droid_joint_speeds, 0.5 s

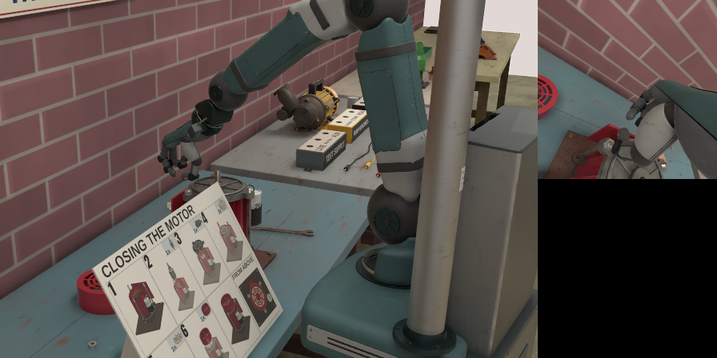R joints 4 7 121 14 0, 555 -20 213, 2 0 -100, 100 -7 2, 8, tips 17 30 107, 18 64 108, 6 43 74. Torso joints 569. Base. Camera -356 1032 720, 52 -79 -34, -83 -56 2

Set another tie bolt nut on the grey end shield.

[0.00, -0.03, 0.03, 0.00, 0.00, 0.91, 0.000, 0.000, 0.000, 0.000, 0.000, 0.000, 0.000, 0.000, 0.000, 0.000, 0.124, 0.000, 0.000]
